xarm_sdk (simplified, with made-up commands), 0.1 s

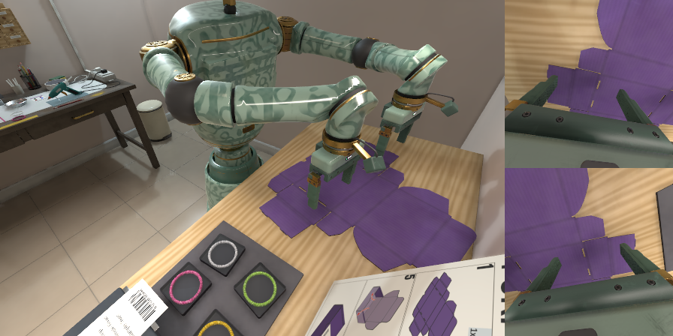R 625 -109 89, 0 1 -100, -1 -100 -1, 110. L 627 152 90, 0 0 -100, -1 -100 0, 110. Base. Camera 830 -464 475, -64 44 -63, 61 79 -7
right.set_servo_cartesian([624.9, -109.2, 89.2, -179.6, -0.1, -0.4])
right.set_gripper_position(850)
left.set_servo_cartesian([626.6, 151.6, 89.8, 179.8, 0.0, -0.4])
left.set_gripper_position(850)
base.move(0.0, 0.0, 0.0)

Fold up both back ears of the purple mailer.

right.set_servo_cartesian([628.2, -111.5, 81.8, -179.4, -0.2, -0.4])
left.set_servo_cartesian([630.6, 151.8, 82.4, 179.6, 0.0, -0.4])
base.move(0.1, 0.1, 0.0)
